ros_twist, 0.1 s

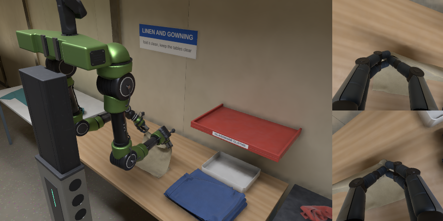R 571 -109 176, 50 0 -86, -34 -92 -20, 0, tips 0 -10 143, 12 3 146, -12 1 146. L 587 136 190, 50 0 -87, 15 -99 8, 0, tips 0 6 143, 12 -2 146, -12 -2 144. Base. Camera -524 -1007 1107, 69 58 -43, 65 -76 1

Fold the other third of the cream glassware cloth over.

right_twist: {linear: {x: 0.000, y: 0.000, z: 0.000}, angular: {x: 0.00, y: 0.00, z: 0.00}}
right_gripper: {position: 0.000}
right_thumb: {thumb_x: 0.000, thumb_y: 0.000, thumb_z: 0.000}
right_index: {index_x: 0.000, index_y: 0.000, index_z: 0.000}
right_middle: {middle_x: 0.000, middle_y: 0.000, middle_z: 0.000}
left_twist: {linear: {x: 0.000, y: 0.000, z: 0.000}, angular: {x: 0.00, y: 0.00, z: 0.00}}
left_gripper: {position: 0.000}
left_thumb: {thumb_x: 0.000, thumb_y: 0.000, thumb_z: 0.000}
left_index: {index_x: 0.000, index_y: 0.000, index_z: 0.000}
left_middle: {middle_x: 0.000, middle_y: 0.000, middle_z: 0.000}
cmd_vel: {linear: {x: 0.000, y: 0.000}, angular: {z: 0.00}}
